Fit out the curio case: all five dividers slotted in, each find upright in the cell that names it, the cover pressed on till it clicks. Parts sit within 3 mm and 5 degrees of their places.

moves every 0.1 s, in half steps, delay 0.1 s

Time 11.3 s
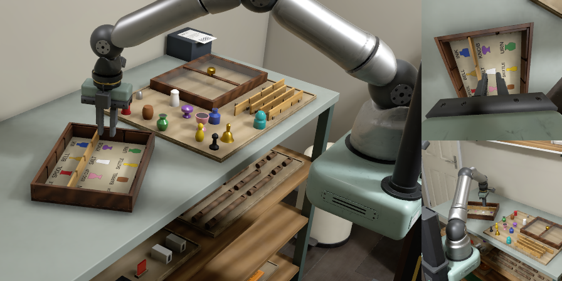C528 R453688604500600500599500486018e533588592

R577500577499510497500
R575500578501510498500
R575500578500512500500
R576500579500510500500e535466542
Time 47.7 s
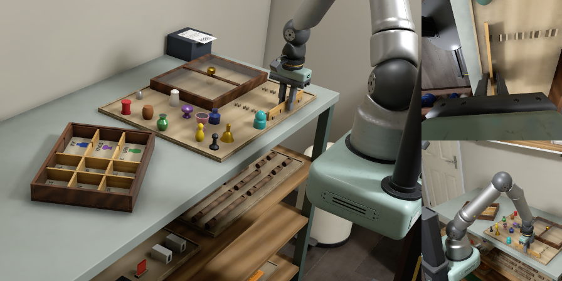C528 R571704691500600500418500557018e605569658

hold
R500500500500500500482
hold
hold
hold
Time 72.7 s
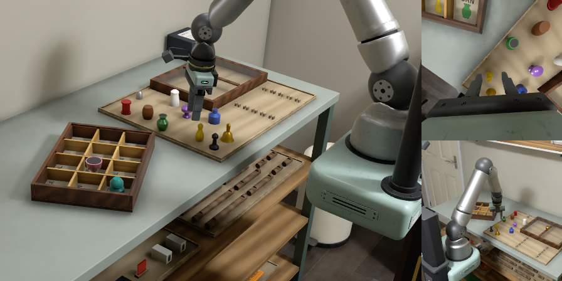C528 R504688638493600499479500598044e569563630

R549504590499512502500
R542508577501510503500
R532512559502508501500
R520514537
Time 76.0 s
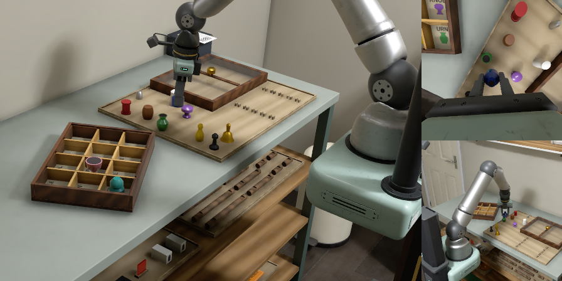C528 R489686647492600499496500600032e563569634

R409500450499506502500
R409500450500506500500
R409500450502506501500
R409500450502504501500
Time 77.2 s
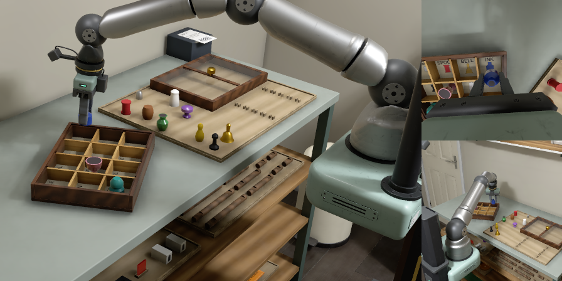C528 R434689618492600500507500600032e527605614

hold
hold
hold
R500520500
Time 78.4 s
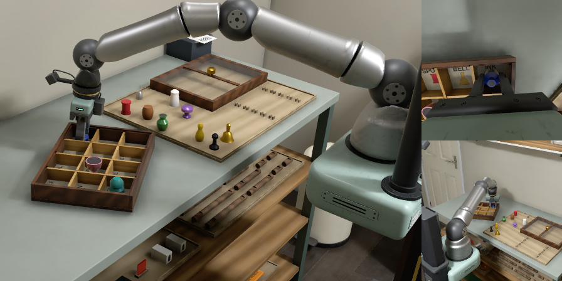C528 R433703617491600500507501600032e523615613

hold
R500502500500500500510
R500502500500500500508
hold
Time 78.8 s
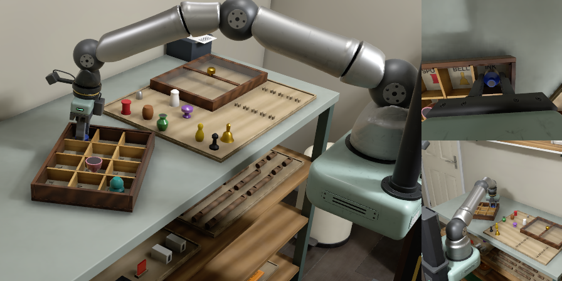C528 R433703617491600500507500600042e523614613

hold
R500488500
R500468500
R509448508
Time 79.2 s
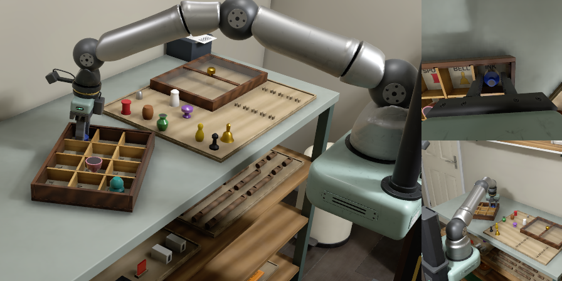C528 R433702617491600500507501600040e523614613

R524434519
R545440534499502497500
R565462551500504496500e543430542
R575484561500504496500e548436548
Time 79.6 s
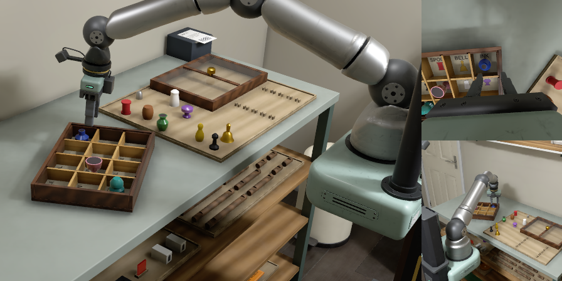C528 R440689623492600500508500600040e529602616

R580494565e547442542
R580498562498502496500
R581500563499504495500
R580500565499504495500
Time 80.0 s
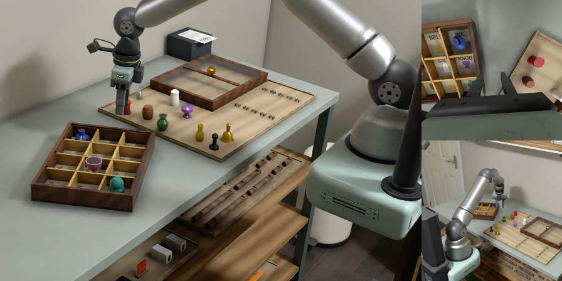C528 R458688637494600500511501599040e539588626

R579498564500504496500
R580500565500504496500
R580500562
R580500562500502496500
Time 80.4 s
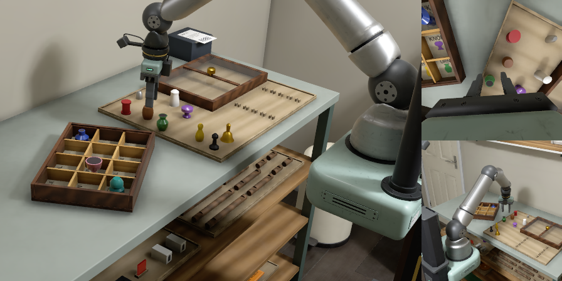C528 R476688651497600500513500599040e550580632

R580502562499504495500
R573504558
R561508550499502497500
R544512536
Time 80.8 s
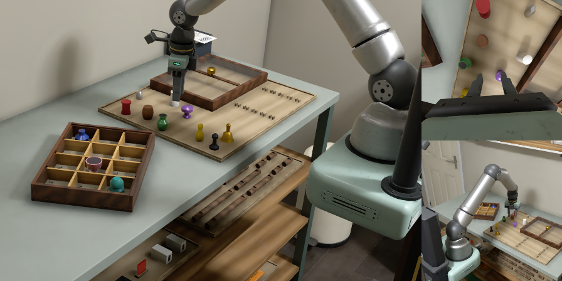C528 R493689664499600499515501599040e559575638

R529516522
R516510512
R505506503
R500502500
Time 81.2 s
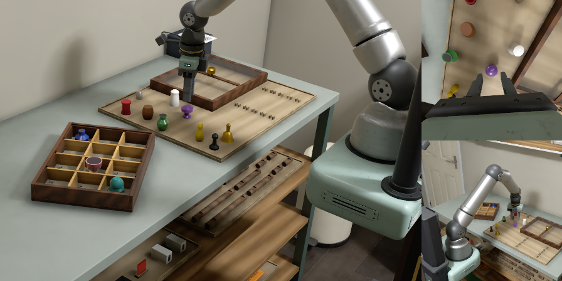C528 R498691668500600499516501599040e562575641

hold
hold
R500516500500500500510
R500532500
R500544500
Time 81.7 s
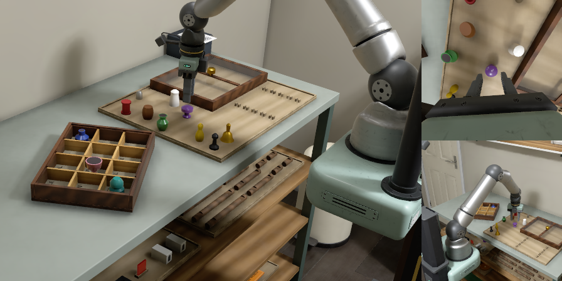C528 R498693668500600499516500599050e562575641

R500546500
R500540500
R500526500
R500512500
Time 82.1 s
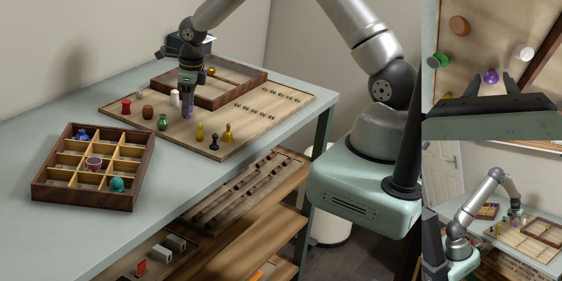C528 R498702668500600499516501599050e558580644

hold
hold
R500498500500502500460
R500500500500502500460
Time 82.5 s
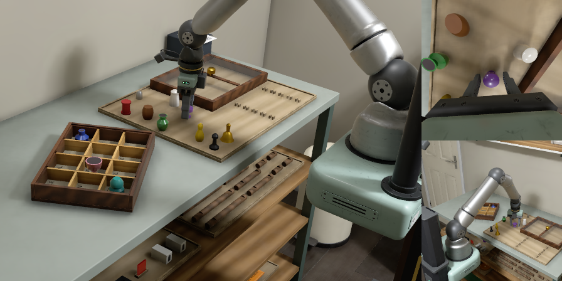C528 R498704668500600499516501599050e557581644

R500500500500500500460
R500500500500498500490
R500496500500500500490
R500480500500500500490
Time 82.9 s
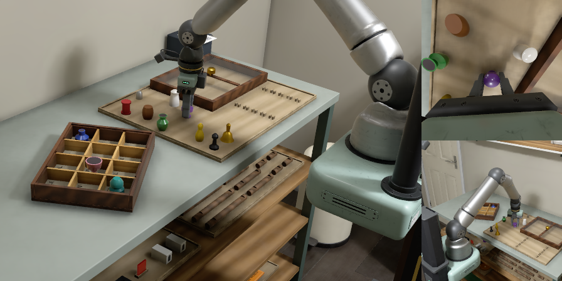C528 R498704668500600499516501599032e557581644

R497458498
R486438485
R470428468500498500500
R452442448
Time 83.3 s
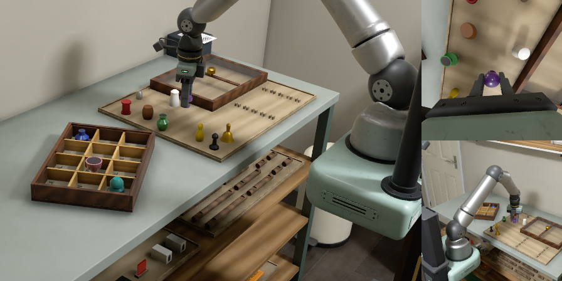C528 R496693666500600500516500599032e560577641

R438466432500496500500
R432486427
R431496424500496500500e460518474
R431500424500496500500e460522474
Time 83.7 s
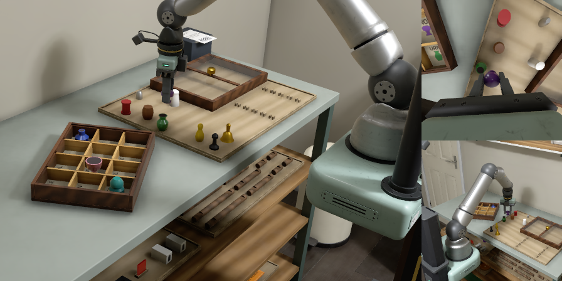C528 R482686651500600500513500599032e555575633

R430500426500496500500
R431500424500496500500
R431500424502496501500
R430502426501496503500
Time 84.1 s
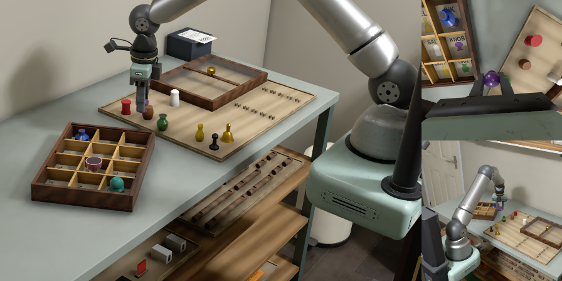C528 R467686634501600500510500599032e545581626

R434504428499496502500
R444508438
R454512449
R468516467
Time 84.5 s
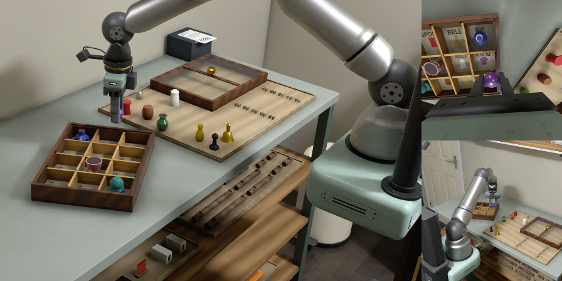C528 R453687619500600500508500600032e536589618

R483518482
R492512493
hold
hold
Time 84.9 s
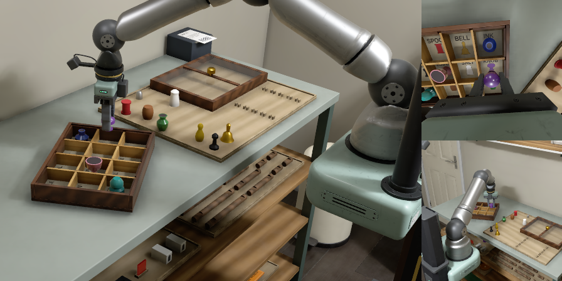C528 R450690616500600500508500600032e532594615

hold
R503518499500498500500
R503538499
R500552500
R500550500
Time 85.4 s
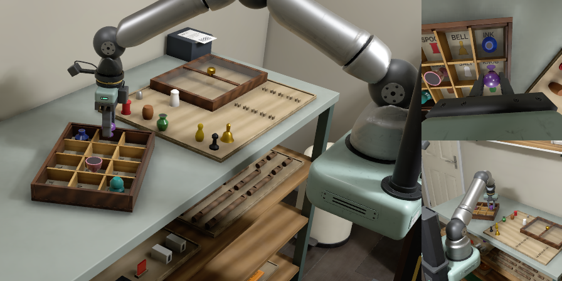C528 R450696616500600500507500600032e531596616

R500538500
R500524500
hold
R500504500
